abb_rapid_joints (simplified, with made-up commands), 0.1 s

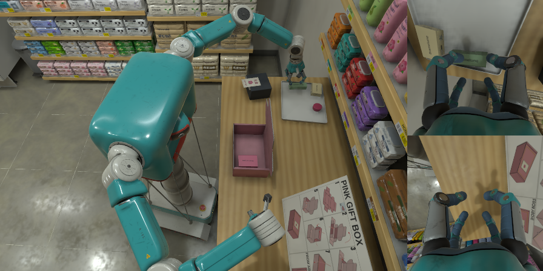R joints 57 60 -40 99 -90 96 -87, 473 -281 1032, 0 22 -98, 69 -70 -16, 44, tips 0 -29 123, 29 0 123, 0 29 123, -29 0 123. L joints 75 73 -96 64 -75 55 -117, 551 549 928, 21 4 -98, -50 -85 -14, 57, tips 0 35 123, 35 0 123, 0 -35 123, -35 0 123. Torso joints 492. Base. Camera 388 -497 1891, -19 51 -84, 96 27 -5
T_ROB_R: MoveAbsJ [57.0,60.3,-39.5,99.0,-89.8,96.4,-87.4], v10, fine, tool0;
T_ROB_R: g_MoveTo 44.2;
T_ROB_R: Set_thumb [0.0,-28.8,123.2];
T_ROB_R: Set_index [29.1,0.0,122.9];
T_ROB_R: Set_middle [0.0,28.8,122.9];
T_ROB_R: Set_ring [-28.6,0.0,123.2];
T_ROB_L: MoveAbsJ [75.0,72.9,-96.1,64.5,-74.9,55.2,-117.0], v10, fine, tool0;
T_ROB_L: g_MoveTo 56.7;
T_ROB_L: Set_thumb [0.0,34.9,123.2];
T_ROB_L: Set_index [34.9,0.0,123.1];
T_ROB_L: Set_middle [0.0,-35.2,122.8];
T_ROB_L: Set_ring [-35.1,0.0,123.1];
Set_torso [492.0];
Set_base [0.0,0.0,0.0];

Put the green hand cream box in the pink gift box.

T_ROB_R: MoveAbsJ [57.0,60.3,-39.5,99.1,-89.7,96.4,-87.3], v10, fine, tool0;
T_ROB_R: g_MoveTo 45.0;
T_ROB_R: Set_thumb [0.0,-29.3,122.9];
T_ROB_R: Set_index [29.8,0.0,123.3];
T_ROB_R: Set_middle [0.0,28.9,122.8];
T_ROB_R: Set_ring [-29.5,0.0,123.0];
T_ROB_L: MoveAbsJ [73.0,68.5,-94.8,56.3,-72.4,56.1,-122.1], v400, fine, tool0;
T_ROB_L: g_MoveTo 56.9;
T_ROB_L: Set_middle [0.0,-35.6,122.9];
T_ROB_L: Set_ring [-35.5,0.0,123.1];
Set_base [0.1,0.0,0.0];
